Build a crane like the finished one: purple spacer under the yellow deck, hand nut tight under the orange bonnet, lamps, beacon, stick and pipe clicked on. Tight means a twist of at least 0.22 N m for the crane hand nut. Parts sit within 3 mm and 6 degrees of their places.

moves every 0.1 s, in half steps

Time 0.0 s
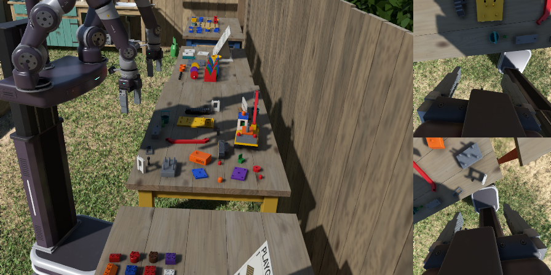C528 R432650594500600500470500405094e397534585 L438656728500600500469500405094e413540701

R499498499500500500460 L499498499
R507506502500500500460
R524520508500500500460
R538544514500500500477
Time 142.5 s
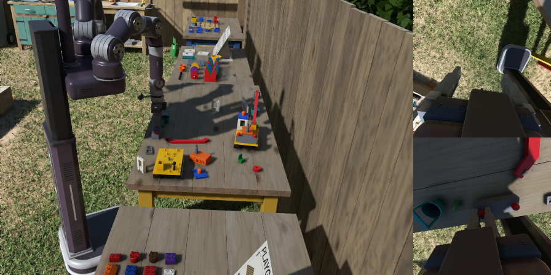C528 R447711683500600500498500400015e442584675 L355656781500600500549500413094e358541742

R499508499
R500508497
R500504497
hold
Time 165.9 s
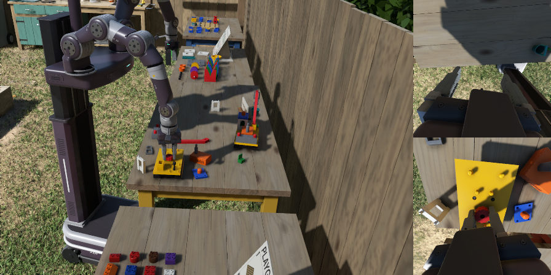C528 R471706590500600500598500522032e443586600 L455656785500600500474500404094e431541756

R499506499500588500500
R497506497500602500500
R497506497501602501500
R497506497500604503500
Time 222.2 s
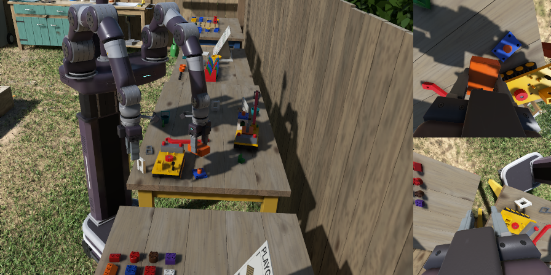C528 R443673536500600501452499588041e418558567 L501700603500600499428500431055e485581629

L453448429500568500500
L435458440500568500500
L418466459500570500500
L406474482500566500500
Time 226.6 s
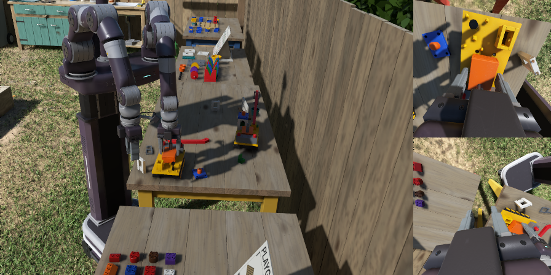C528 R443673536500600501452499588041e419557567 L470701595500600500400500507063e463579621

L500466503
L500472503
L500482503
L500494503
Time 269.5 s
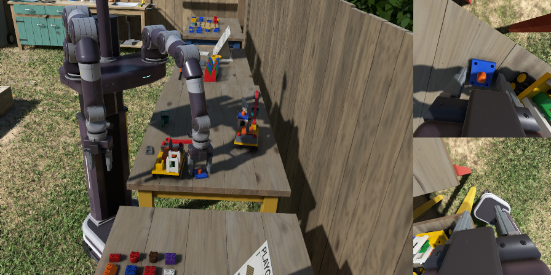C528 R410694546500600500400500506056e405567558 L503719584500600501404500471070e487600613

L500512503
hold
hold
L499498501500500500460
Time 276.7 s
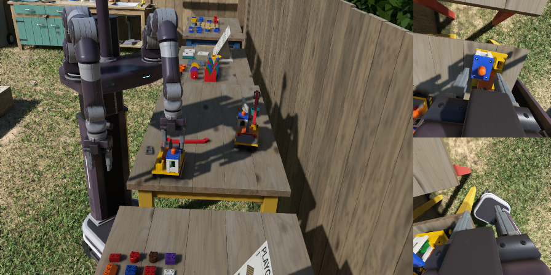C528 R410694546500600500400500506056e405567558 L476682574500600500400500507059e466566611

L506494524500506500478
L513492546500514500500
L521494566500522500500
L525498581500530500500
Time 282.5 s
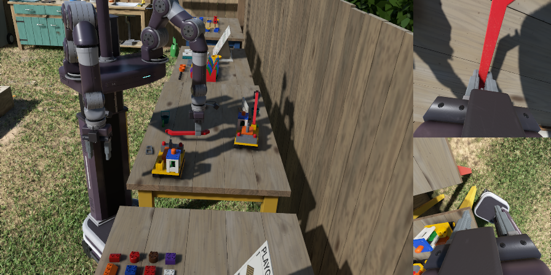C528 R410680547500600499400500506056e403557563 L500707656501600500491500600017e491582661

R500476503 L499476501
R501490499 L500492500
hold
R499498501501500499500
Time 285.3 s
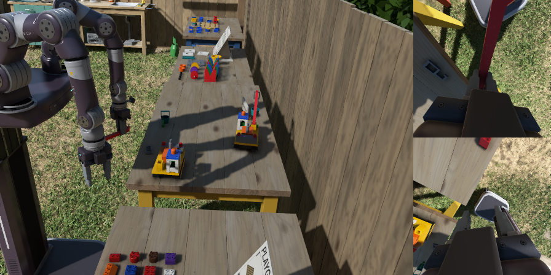C528 R421679503500600501425500434056e403554511 L407705644500600500424500564017e399579642

B497489512
hold
hold
hold
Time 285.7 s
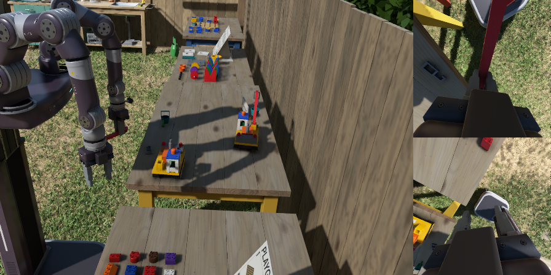C528 R422679503500600500426500433056e404554510 L406706644500600500423500563017e397579641

hold
hold
hold
hold
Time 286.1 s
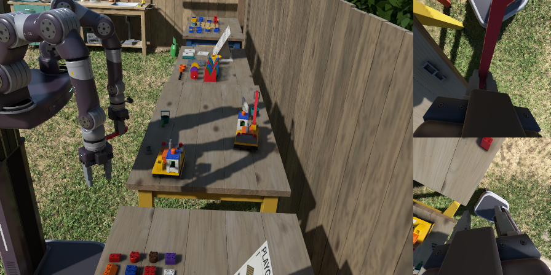C528 R421679503500600501426500433056e404554509 L406706644500600500423500563017e397579641

hold
L500478500
L500454497
L503436492500504500500
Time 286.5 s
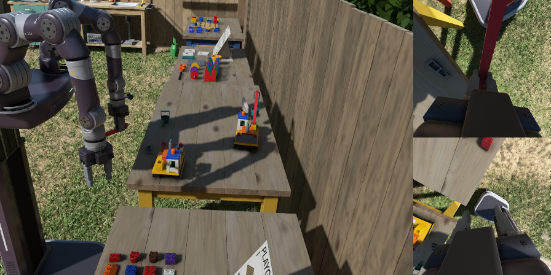C528 R422679503500600500426500433056e404554509 L407699644501600500423500564017e397574641

L506422486500508500500
L512414478500510500500
L518410469500508497500
L528418457500504492500
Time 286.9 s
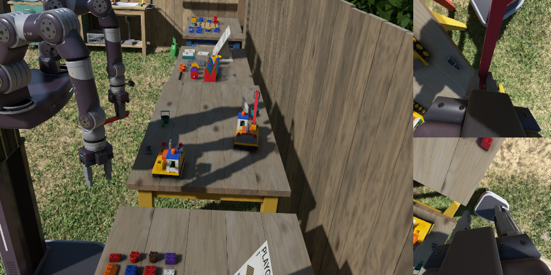C528 R422679503500600500426500433056e404554509 L411680638503600502427501568017e398556636

L540428443499500484500
L549440432495492474500
L553452428491486467500
L546466438490486469500
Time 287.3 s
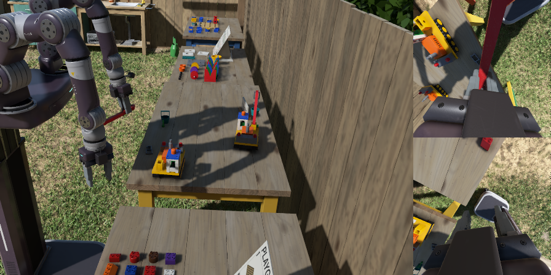C528 R421679503500600500426500433056e404554509 L422668624523597500424518563017e387547625

L535478453488488476500
L532482458488488478500
L534484457487488477500e475506485
Re500500500 L544482442480482470500e513500479
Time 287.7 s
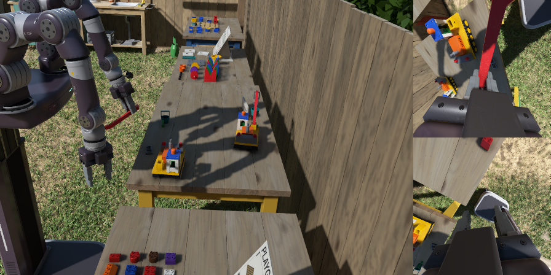C528 R421679503500600500426500433056e404554509 L430664614540591494423537552017e377549621

L557482427470474462500
L559488422462470459500
L553494428457468461500
L546496435456468465500
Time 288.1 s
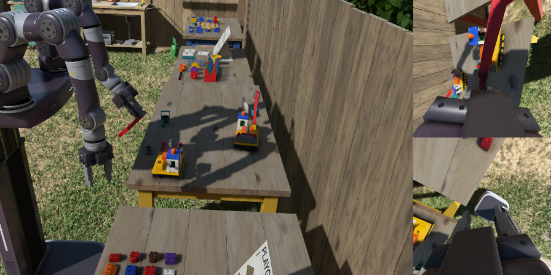C528 R422679503500600500426500433056e404554509 L443663598567573484430569519017e382554615

L543500440454470466500
L541506445453470465500
L538510450453472465500
L532514456451472466500
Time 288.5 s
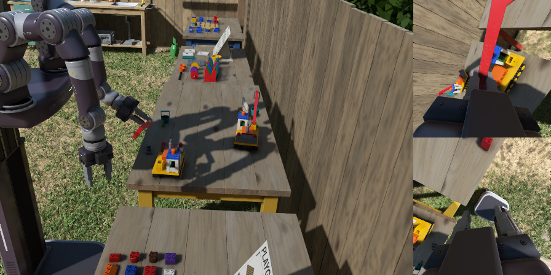C528 R421679503500600500426500433056e404554509 L452664586586546480450584478017e386569607

L528520460451472466500
L525530465451474466500e560604421
L521540472453476465500
L515552478456480465500
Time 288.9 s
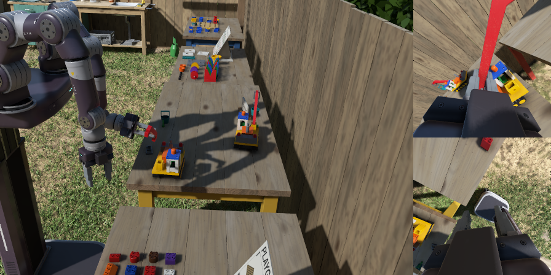C528 R422679503500600500426500433056e404554510 L459672578598516487479578441017e395591592

L507552487458482468500
L500548494471488478500
L496540498485494490500
L496524501494498497500
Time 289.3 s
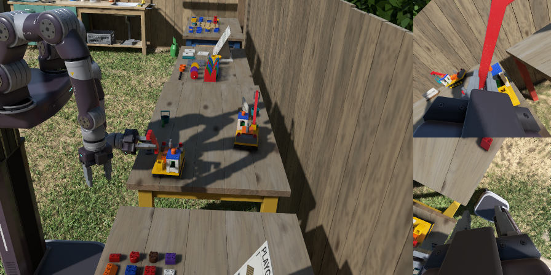C528 R421679503500600500426500433056e403554510 L459682577600500493495568427017e393613588

hold
hold
hold
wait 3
L513500490493498513500
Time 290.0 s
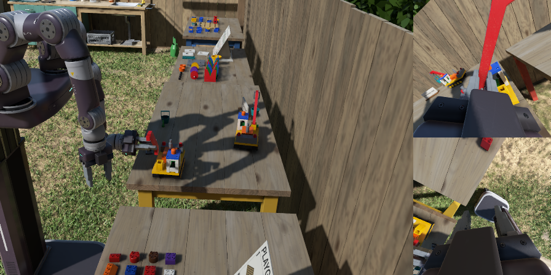C528 R421679503500600501426500433056e403554510 L460683577600502493494567426017e393614588

L525504479486498526500
L528504474485498534500
L526504475486498532500
L518508481489498524500
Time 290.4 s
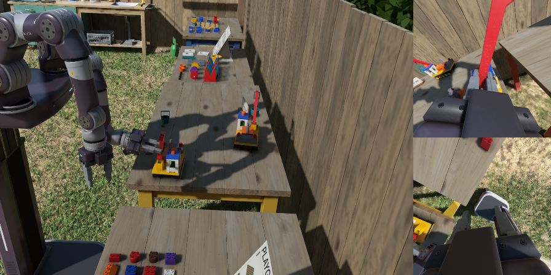C528 R421679503500600501426500433056e403554509 L466684571597523494481556419017e395605586

L509510489492498515500
L504504496
hold
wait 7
L497498503
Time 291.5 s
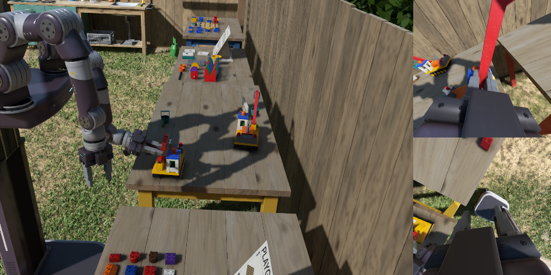C528 R421679503500600501426500433056e403554510 L467685570596528494479553418017e396603586

hold
hold
L498502504
L498504504
L497504503
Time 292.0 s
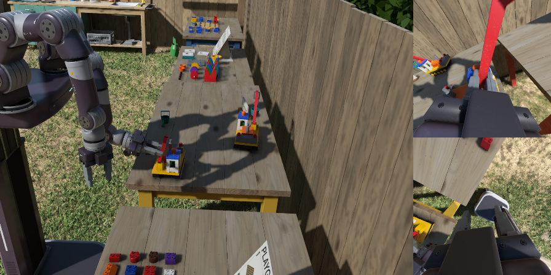C528 R421679503500600501426500433056e403554510 L467686570596528494479553418017e396604586

L499504501
L499504501
L497502503499502501500
L499500501
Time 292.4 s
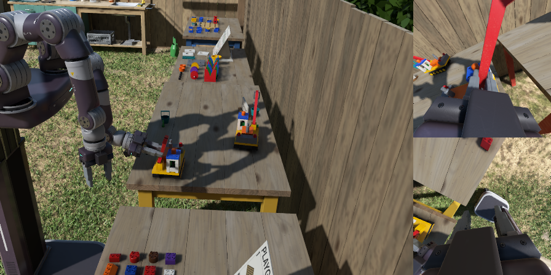C528 R421679503500600501426500433056e403554510 L467687570596528493478553418017e396605586

L503500503
L503500506
L501500504500500497500
L497500503503500492500
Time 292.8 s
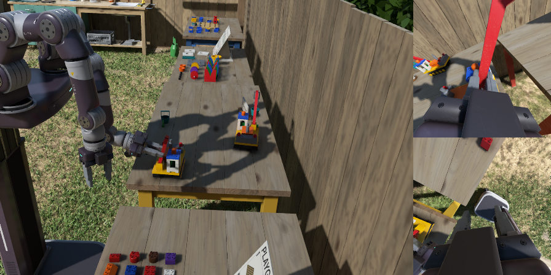C528 R421679503500600501426500433056e403554510 L468688570596527493479553418017e397605587

L494500500506500486500
L490500498509502480500
L486500497511502476500
L486500497512502475500
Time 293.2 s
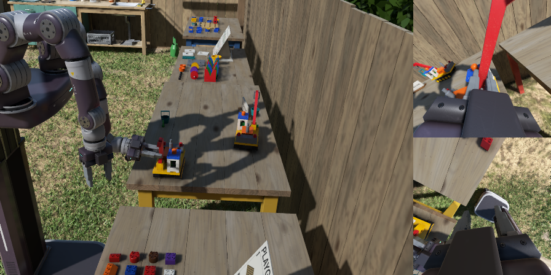C528 R422679503500600501426500433056e403554510 L466688569599513494487562423017e395613585

L487500498512502475500
L489500500508502482500
L490500501505500487500
hold
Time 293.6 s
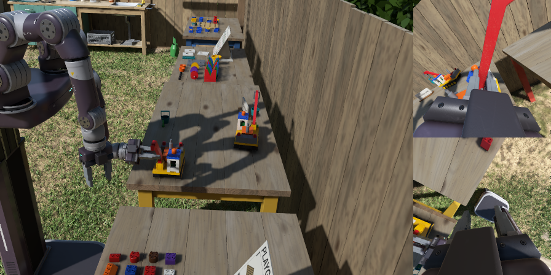C528 R421679503500600501426500433056e403554510 L464688569600500493495567426017e393622585

L497500503
hold
hold
hold
L499508501
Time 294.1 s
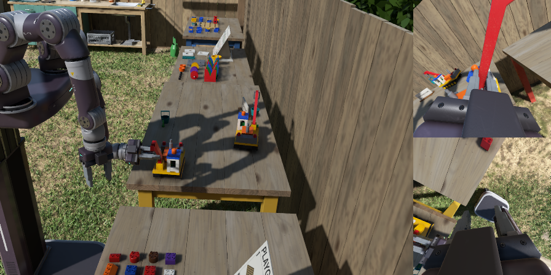C528 R421679503500600501426500433056e403554510 L464689569600500493495567426017e393622585

L499518501
L499520501
L497518503
L496514501
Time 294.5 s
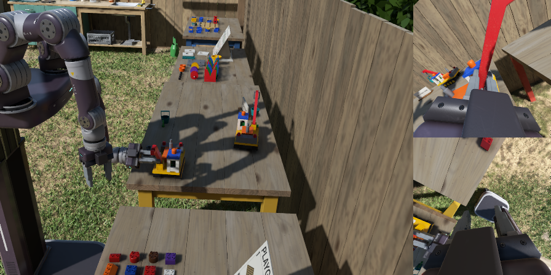C528 R421679503500600501426500433056e403554510 L464693569600500493495567426017e392627585

L497512503
L499506501
hold
hold
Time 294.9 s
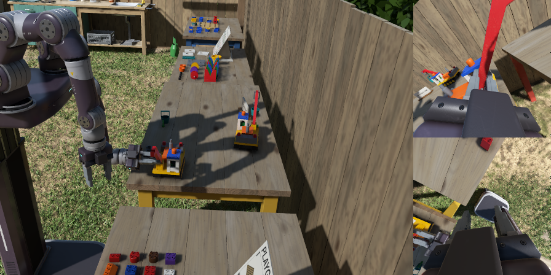C528 R421679503500600501426500433056e404554510 L464694569600500494495568426017e392629586

L497502503499500501510
L497502503499500501509
hold
Le510496490
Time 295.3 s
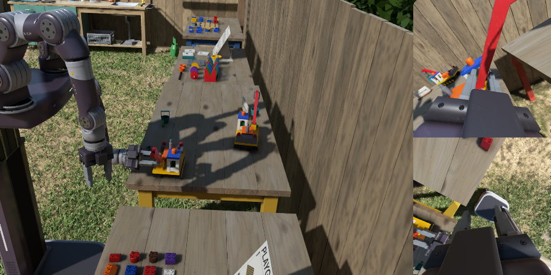C528 R422679503500600501426500433056e403554510 L464695569600500494495567426027e392629586

Re499502499 Le522492482
Re501500499 Le525492479
hold
hold
